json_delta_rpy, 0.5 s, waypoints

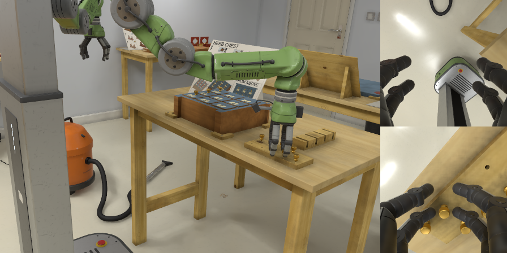R 425 -520 37, 0 1 -100, 71 70 0, 23, tips 18 -20 146, 18 19 147, -18 20 146, -18 -19 147. L 325 512 176, 0 0 -100, 64 -77 0, 83, tips 18 49 146, 18 -50 146, -18 -49 147, -18 50 147. Base. Camera -399 -1126 435, 59 74 -32, 79 -62 4

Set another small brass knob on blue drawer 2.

{"right": {"position": {"x": 0.0, "y": 0.1, "z": 0.0}, "grip": 0.05, "thumb": {"thumb_x": 0.0, "thumb_y": 8.6, "thumb_z": 0.0}, "index": {"index_x": 0.0, "index_y": -9.1, "index_z": 0.1}, "middle": {"middle_x": 0.0, "middle_y": -6.9, "middle_z": 0.0}, "ring": {"ring_x": 0.0, "ring_y": 8.6, "ring_z": 0.1}}, "left": {"position": {"x": 0.0, "y": -0.1, "z": 0.0}, "rotation": {"roll": -0.1, "pitch": 0.0, "yaw": 0.0}, "thumb": {"thumb_x": 0.0, "thumb_y": 1.0, "thumb_z": 0.0}, "index": {"index_x": 0.0, "index_y": -0.1, "index_z": -0.1}, "middle": {"middle_x": 0.0, "middle_y": -0.6, "middle_z": -0.8}, "ring": {"ring_x": 0.0, "ring_y": 0.6, "ring_z": -0.1}}}
